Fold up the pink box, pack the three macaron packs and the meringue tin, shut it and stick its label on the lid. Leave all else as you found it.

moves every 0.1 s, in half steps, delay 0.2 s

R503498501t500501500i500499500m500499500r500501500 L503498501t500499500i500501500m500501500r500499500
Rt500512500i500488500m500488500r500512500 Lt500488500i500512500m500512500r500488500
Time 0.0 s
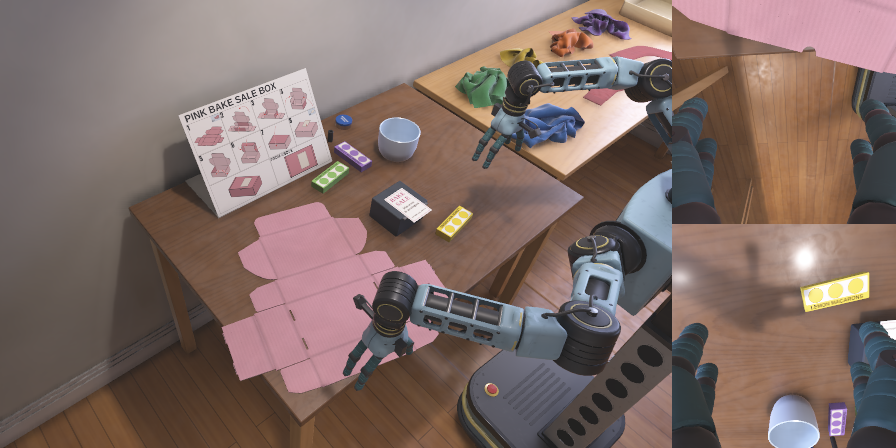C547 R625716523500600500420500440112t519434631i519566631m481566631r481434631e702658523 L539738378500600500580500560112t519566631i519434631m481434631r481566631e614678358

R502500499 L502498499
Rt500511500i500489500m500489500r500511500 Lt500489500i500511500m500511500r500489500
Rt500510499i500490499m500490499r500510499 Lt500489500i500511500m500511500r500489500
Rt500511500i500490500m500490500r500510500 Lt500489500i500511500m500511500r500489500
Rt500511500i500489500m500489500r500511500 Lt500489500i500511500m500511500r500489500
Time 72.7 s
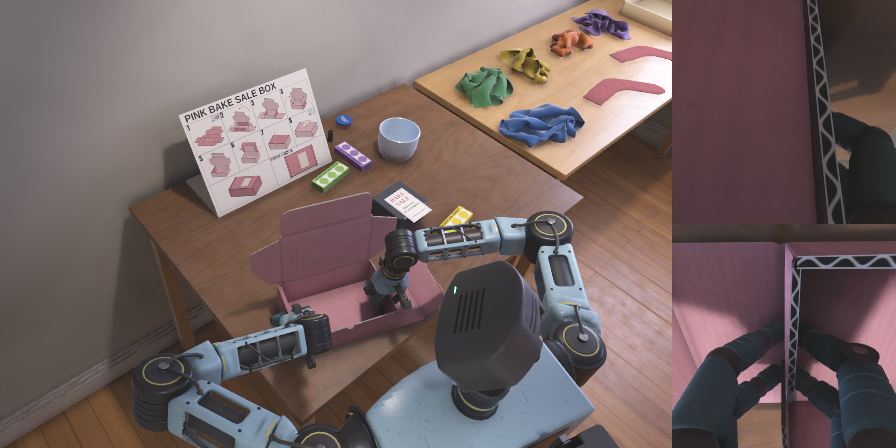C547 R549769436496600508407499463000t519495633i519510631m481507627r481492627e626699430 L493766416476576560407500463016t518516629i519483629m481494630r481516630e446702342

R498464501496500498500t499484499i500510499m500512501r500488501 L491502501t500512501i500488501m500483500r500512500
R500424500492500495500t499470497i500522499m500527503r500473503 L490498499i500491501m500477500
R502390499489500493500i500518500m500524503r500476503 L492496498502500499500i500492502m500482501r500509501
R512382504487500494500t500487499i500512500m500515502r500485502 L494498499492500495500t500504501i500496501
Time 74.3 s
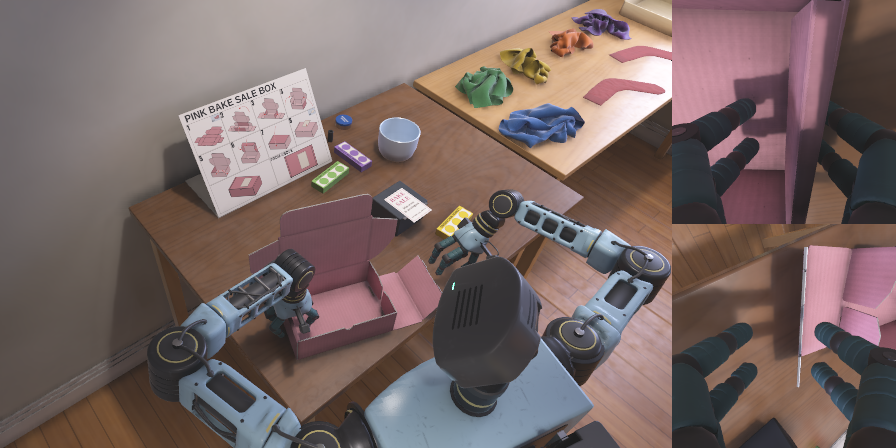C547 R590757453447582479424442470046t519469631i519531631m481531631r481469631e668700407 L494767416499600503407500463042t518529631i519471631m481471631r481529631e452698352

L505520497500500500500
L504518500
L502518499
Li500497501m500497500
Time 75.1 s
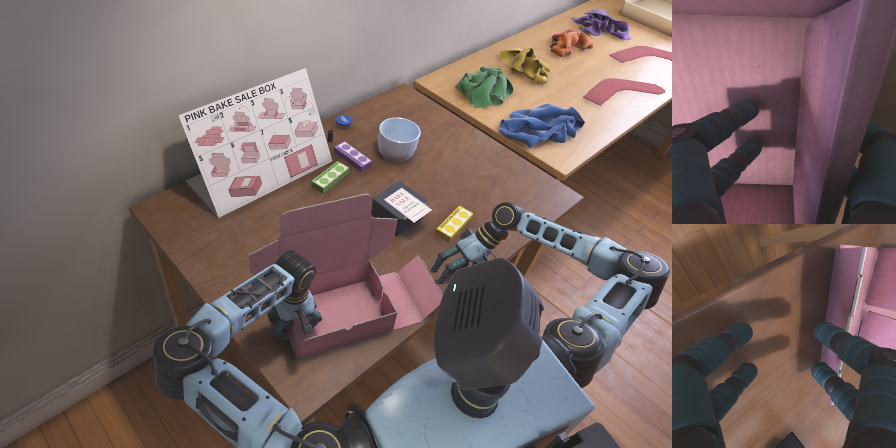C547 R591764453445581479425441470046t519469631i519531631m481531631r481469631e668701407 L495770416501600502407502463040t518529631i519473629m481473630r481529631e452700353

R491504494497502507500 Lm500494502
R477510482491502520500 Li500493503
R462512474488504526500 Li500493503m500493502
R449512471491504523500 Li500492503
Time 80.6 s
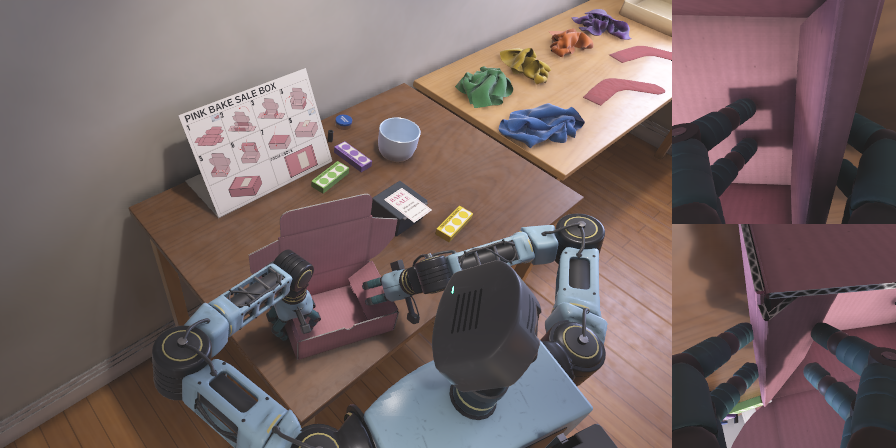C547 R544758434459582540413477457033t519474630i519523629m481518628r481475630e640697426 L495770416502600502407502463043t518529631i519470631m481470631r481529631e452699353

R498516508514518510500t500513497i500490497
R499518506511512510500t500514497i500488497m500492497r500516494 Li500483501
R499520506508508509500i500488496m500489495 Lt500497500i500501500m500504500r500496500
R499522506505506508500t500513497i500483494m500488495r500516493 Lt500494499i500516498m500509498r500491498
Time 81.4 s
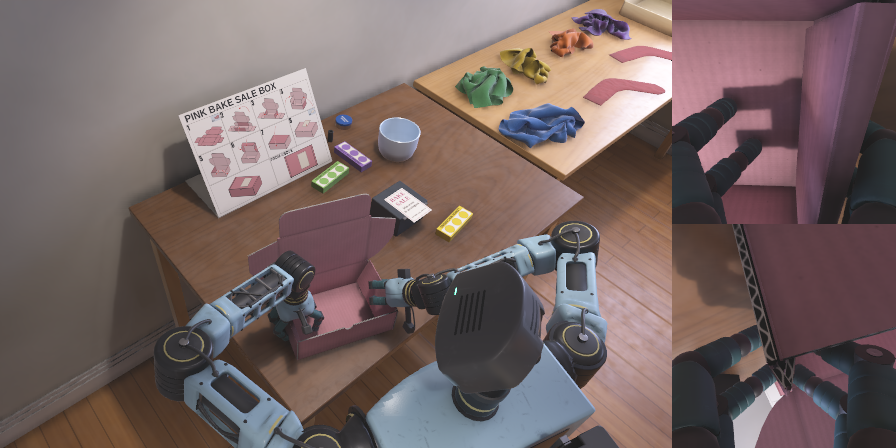C547 R546759436457572555410473465015t518482628i519514628m481512628r481489628e641701426 L496770415502600502407503463056t518529631i519457631m481478630r481529631e452699353

R504526507t501514496i500480491m500480490r500517491 Lt500495499i500515499m500499500r500493499
R503528508502502496500i500479489m500478488r500517490 Lt500497499i500512500m500497501r500495499
R502528506506502487500t501514495i500479489m500477487r500518490 Lt500498499i500510500m500495501r500497499
R500528507508504479500 Lt500499500i500508501m500495502r500498500
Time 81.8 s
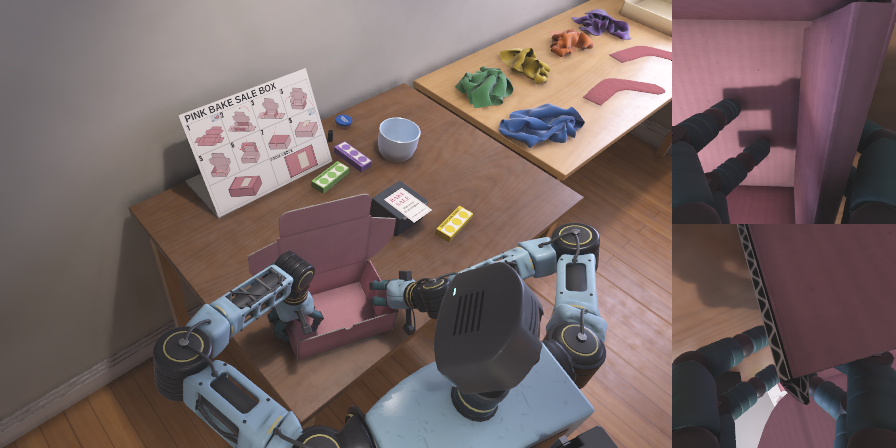C547 R547760436457570557410473465011t518485627i519512627m481513628r481491627e641702425 L495770415502600502407502462052t518528631i519460630m481480629r481528631e452699353

R497528507509504473500 Lt500499500m500495501r500498500
R496530505510504470500 Lt500497500i500510501m500498501r500495500
R496530505509502469500e436498515 Lt500496499i500511500m500499500r500494499
R498530504507502474500 Lt500495499i500512500m500501500r500493499
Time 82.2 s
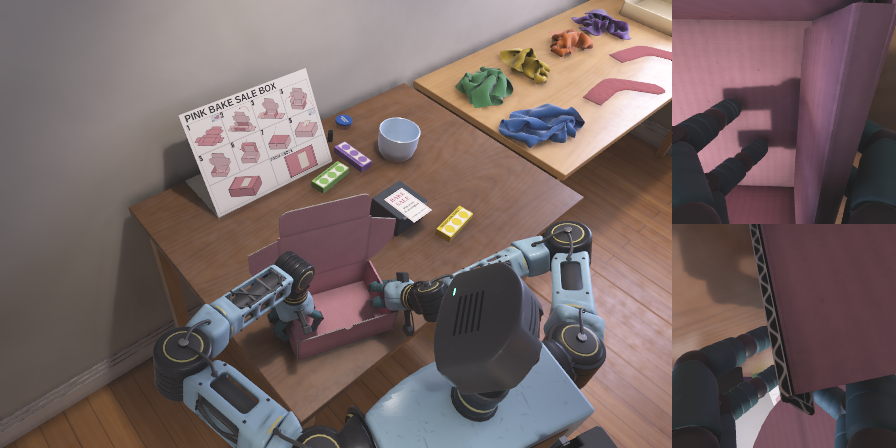C547 R547761437465571561408486464005t518488626i519509626m481512627r481492626e634702428 L495770415502600502407502462053t518529631i519460630m481478630r481529631e452699353

Li500511500
R499530506501500490500
R500528504
R500528504497500495500
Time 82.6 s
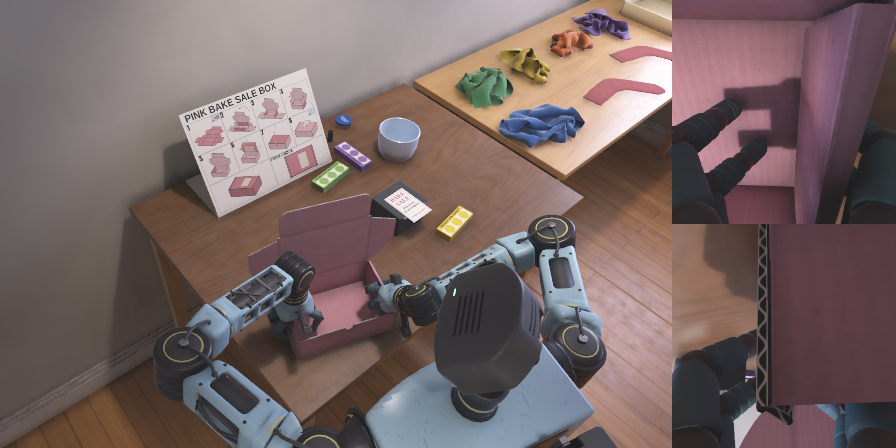C547 R547761437474571565406498465003t518489626i519508625m481509626r481490627e628700429 L495770415502600502407503462052t518528631i519460630m481478630r481528631e452699353

Lt500496500i500510500r500494499
hold
R500530504t500508498i500486494m500484493r500517492 Lt500497500r500495499
R500534504t500504500i500491497m500489496r500511495 Lm500499500
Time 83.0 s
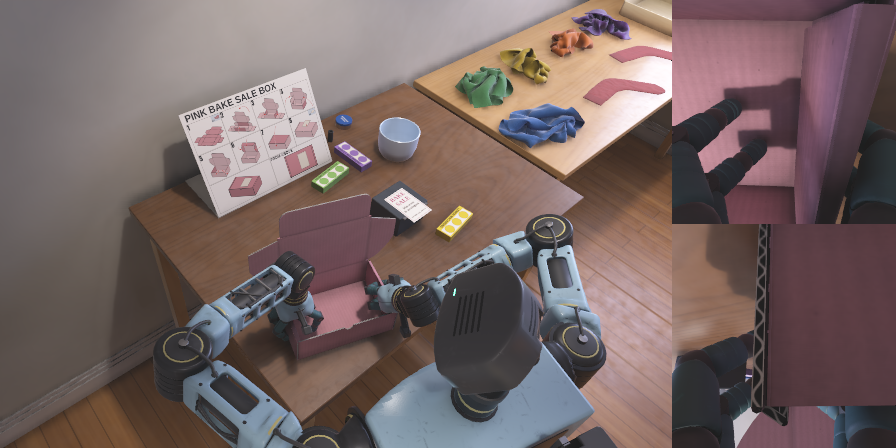C547 R547761437475571565406500465003t518489626i519508625m481509626r481490627e627700429 L495770415502600502407502462052t518528631i519460630m481478630r481528631e452699353

R500540504t500501501i500495499m500493498r500507497 Li500509500m500498500r500496499
R500542504t500500501i500498500m500496499r500505499 Lt500498500m500497501r500497500
R502534506t500499501i500500501m500498500r500503500
R502532506t500499501i500501501m500500501r500502500
R502534506t500499501i500502501m500501501r500502500
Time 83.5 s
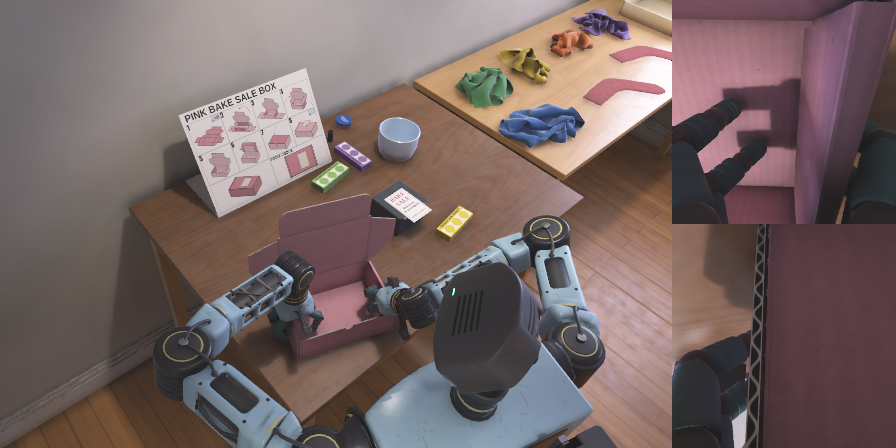C547 R546764436476572565406500465006t518487628i519509626m481509627r481488627e627702429 L495770415502600502407502463052t518528631i519460630m481478630r481528631e452699353

R502532506t500499501i500502501r500501500
R502530506t500503499i500498500m500497499r500506499 Lm500497501
Rt500504499r500506499 Lt500499500m500496501r500498500
Ri500498500m500497500 Li500508501
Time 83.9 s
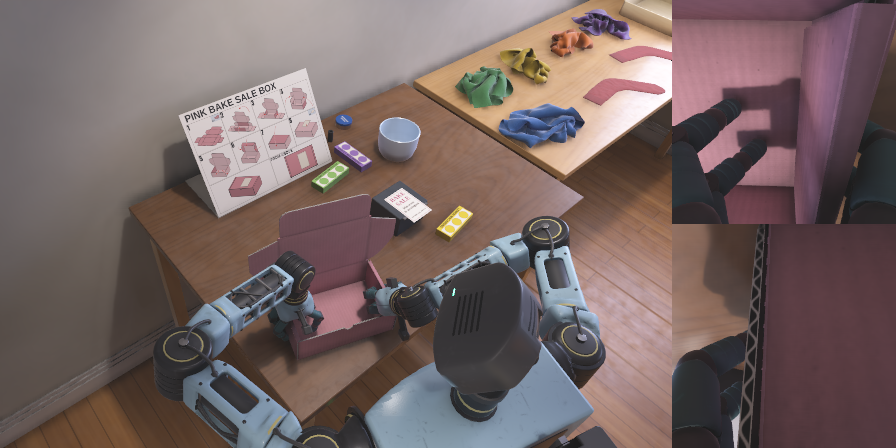C547 R546766436477575562406500465009t518485629i519510627m481510628r481486629e627702429 L495770415501600502407502462052t518528631i519460630m481478630r481529631e452699353

hold
Lr500498499
Li500509500r500497499
Rt501502500r500505499 Lt500498499m500499500r500496499
Lt500497499i500510500r500495499
Lt500496499i500511500m500501500
R502522511t500501500m500499500r500503499 L496510500t500498500i500506500m500500501r500497499
R502518511t499500500m500501500r500500499 L493502500499504506500t500500501i500500501m500500501r500501500
R501512509t499498500i500502500m500502500r500498500 L489494498t500503500i500498500m500498500r500503500
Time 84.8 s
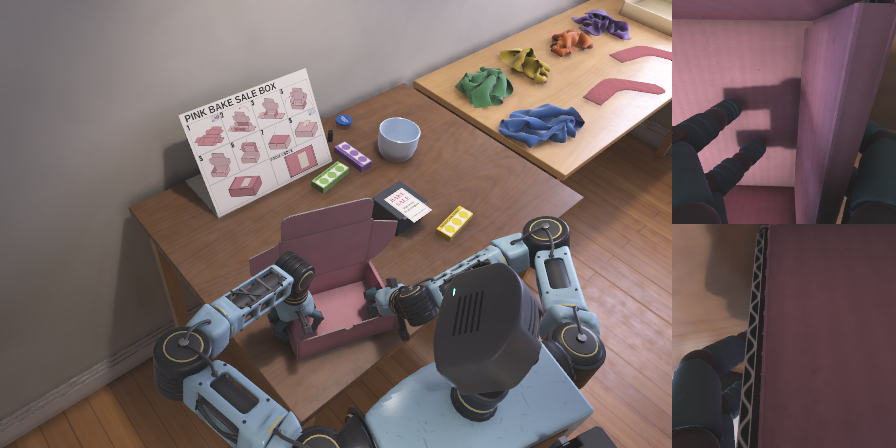C547 R546766436477576561406500465007t519486630i519509628m481509628r481486629e627702429 L495770415502600502407502463052t518529631i519460630m481477630r481529631e452699353

R501506509t500496500i500505500m500504500r500496500 L486490497t500505500i500495500m500496500r500505500
R503500508t500488500i500514502m500514501r500488501 L483488496499502503500t500506500i500495500m500495500r500506500
R503498508t500481501i500523503m500523502r500479501 L485488495t500505500i500498500m500491500r500506500
R503496505t500484501i500521503m500521502r500482501 L487492494i500503500m500491501
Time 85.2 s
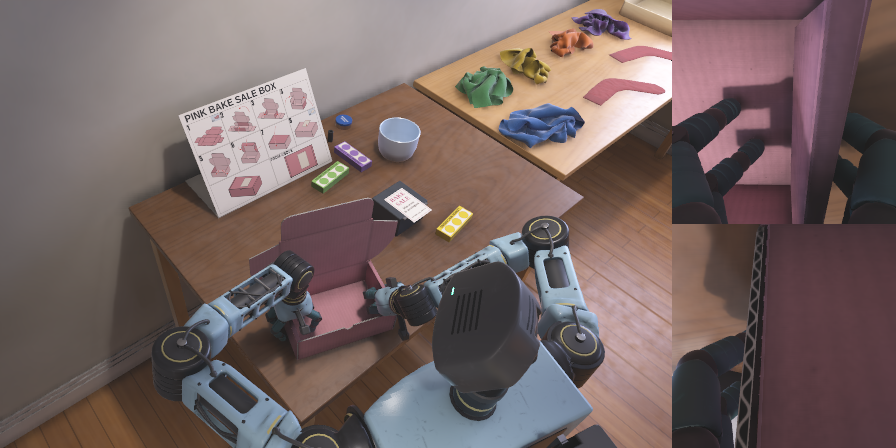C547 R546766436477575562406500465012t518483630i519512628m481511628r481484629e627702429 L494769415500600502407501464058t518532631i519458630m481474630r481531631e452699352

R504494502t500490501i500515502m500515502r500488501 Li500507500
R503494501i500508501m500508501 Li500507500
R503494501
hold
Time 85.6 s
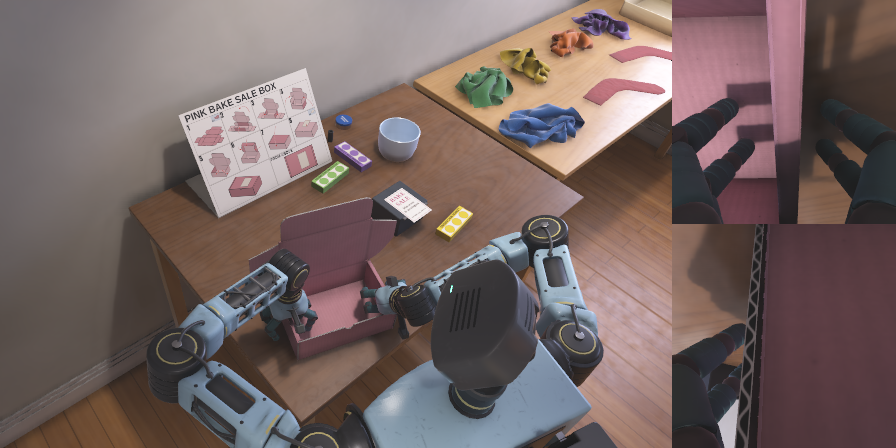C547 R546765437476573564406500465051t518465631i519533631m481533631r481466631e627702429 L491768415500600502407500464059t518536631i519460631m481466631r481536631e451698351

Lm500499500
Ri500501500m500501500
hold
Rt500499500
hold
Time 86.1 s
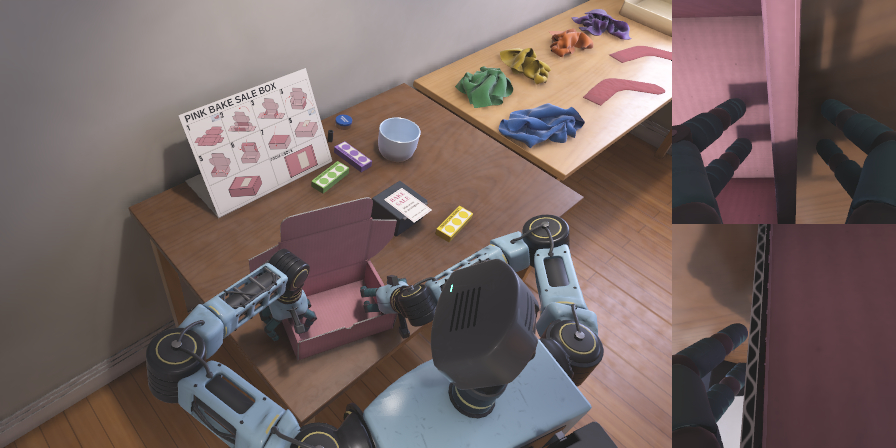C547 R547764437476573564406500465055t518464631i519535631m481536631r481465631e627702429 L491768414500600502407500465056t518536631i519463631m481464631r481536631e451698351

hold
hold
R501500497
R502500496
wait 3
R502470496487500494500 L502468496
R503440493472500489500 L503434493
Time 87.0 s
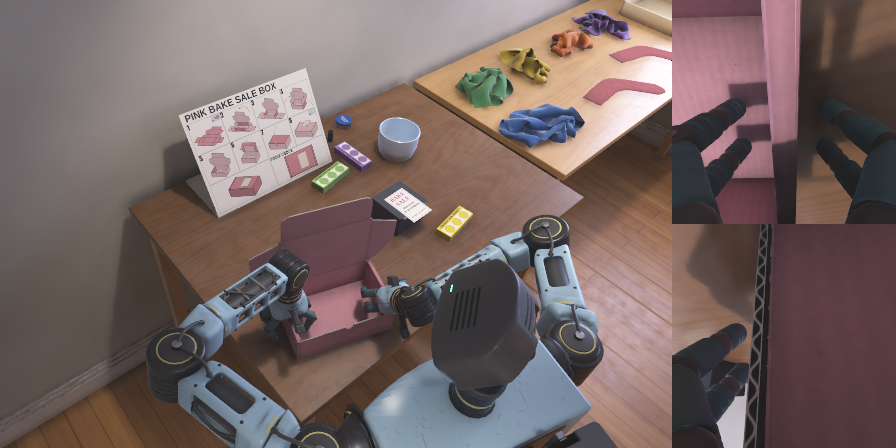C547 R547764437476573564406500465055t518464631i519535631m481536631r481465631e627702429 L491768414500600502407500465056t518536631i519463631m481464631r481536631e451698350

R507414489459500483500e517440497 L502408492e498480494
R511406484450500482500 L502402492e497462492
R514402477444500479500 L502400492e500452493
R514404474444500479500 L502404492e501454494
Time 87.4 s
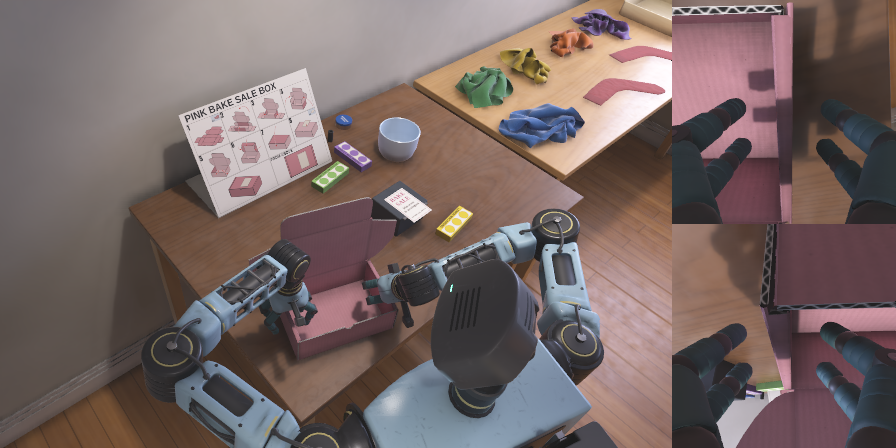C547 R548753436482585549406501465055t518464631i519535631m481536631r481465631e630694429 L492756414500600502407500464056t518536631i519463631m481464631r481536631e450694349

R512430478457500485500 L503432493
L502462496
R503484493
hold
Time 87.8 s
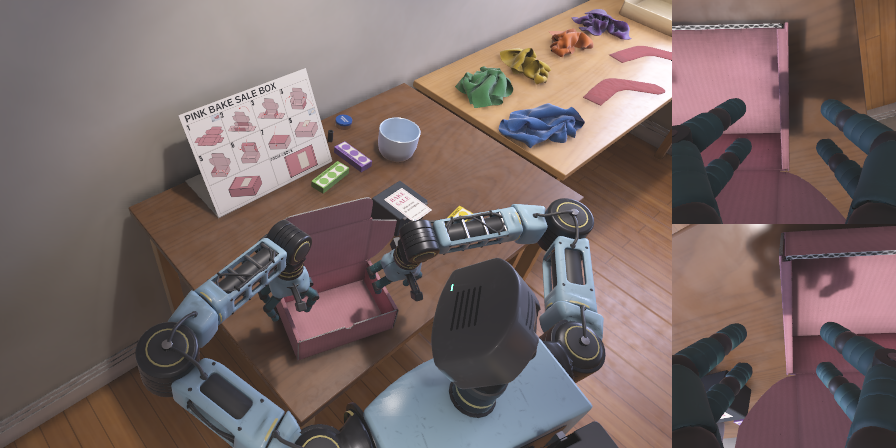C547 R550741432491596526406500465055t518464631i519535631m481536631r481465631e631688428 L492743413500600502407500464056t518536631i519463631m481464631r481536631e450688348

hold
hold
R501494497 L501494497
R501482497e498488501 L501482497e501482502
R502464499e498470501 L501464497e501464502
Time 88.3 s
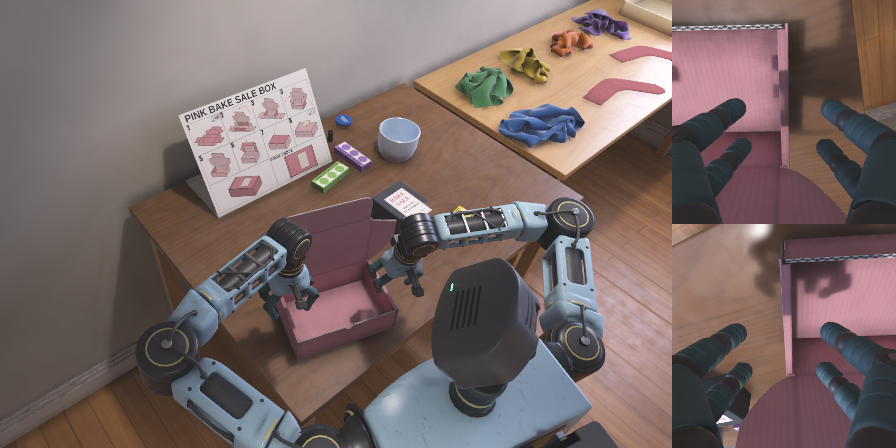C547 R550740432491597525406500465055t518464631i519535631m481536631r481465631e631687428 L492743413500600502407500465056t518536631i519463631m481464631r481536631e450688348

R502448499e500452500 L501446497e501448502
R502438499e500444500 L501436497e501444502
R501434497e500442500 L501434497e501442502
R501442497e498444501 L502442499e502444503
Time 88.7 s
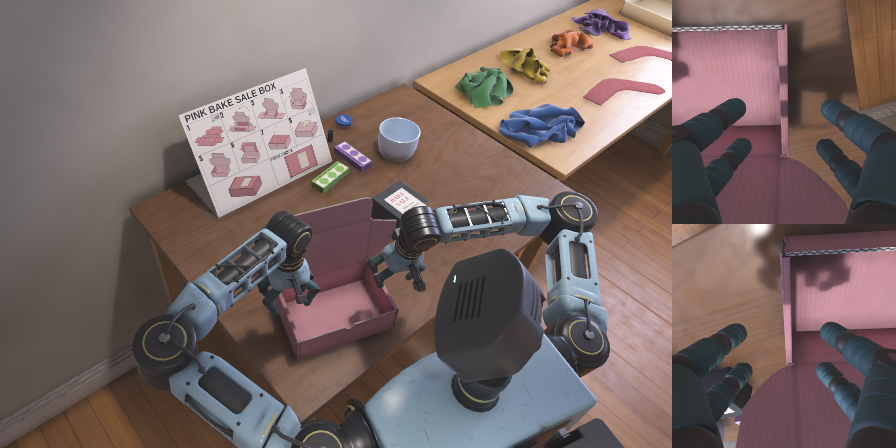C547 R550733432491596525406500465055t518464631i519535631m481536631r481465631e631681428 L492735413500600502407500465056t518536631i519463631m481464631r481536631e450681348

R501456497e498452501 L502458499e502452503
hold
hold
hold
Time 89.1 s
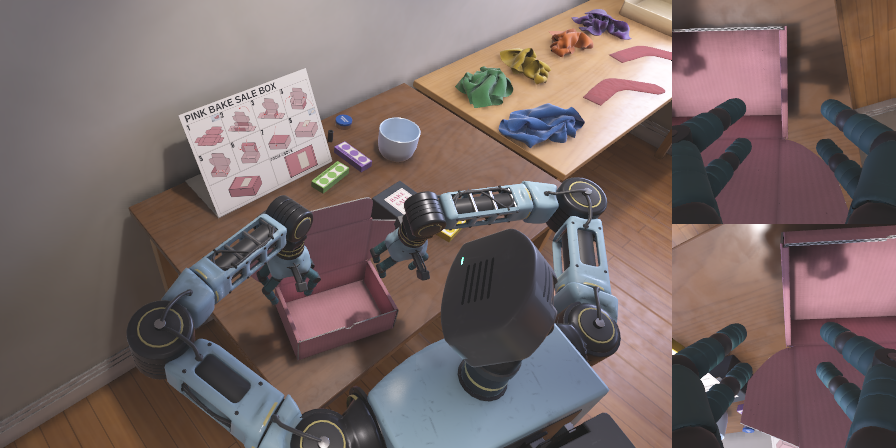C547 R550725432491597525406500465055t518464631i519535631m481536631r481465631e631672428 L492727413500600502407500464056t518536631i519463631m481464631r481536631e450672348

hold
R539484499498476497500 L468462490
R580468499496454493500 L435426484
R612456498495438489500 L414400488500494500500
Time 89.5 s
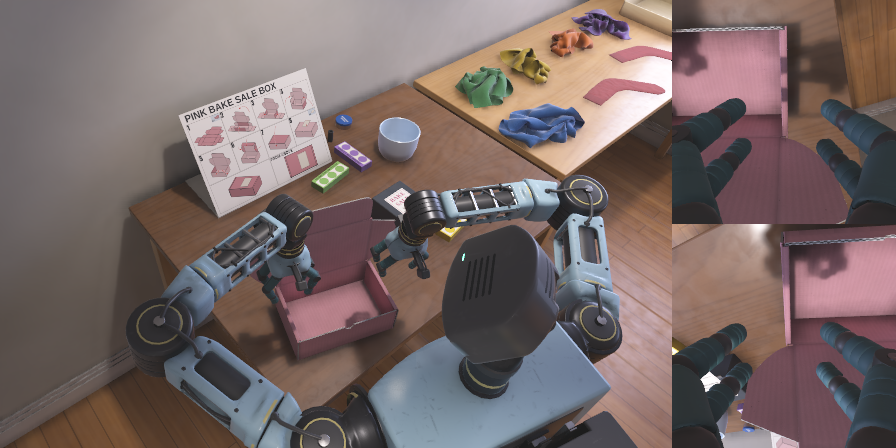C547 R551724432491597524407501463055t518464631i519536631m481536631r481465631e632672428 L491726413500600502406500465056t518536631i519463631m481464631r481536631e450672347

R623454496494432487500 L412394499500486500500
R625454496493430485500 L415400519497472499500e507466500
R624454497493430485500 L418406538497462499500e519460519
R622454498493430485500 L420408553497454499500
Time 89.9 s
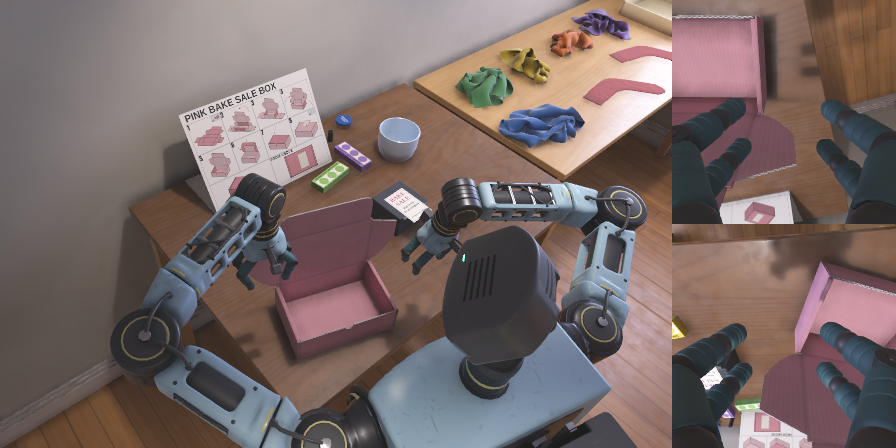C547 R570717431489598517427504432055t518464631i519536631m481536631r481465631e652673420 L476710412500600501409501458056t518536631i519463631m481464631r481536631e448668342

R624454497493428485500 L427414553498452501500
R625452496493428485500 L448438538498464501500
R625452496493428485500
R623452496492430484500
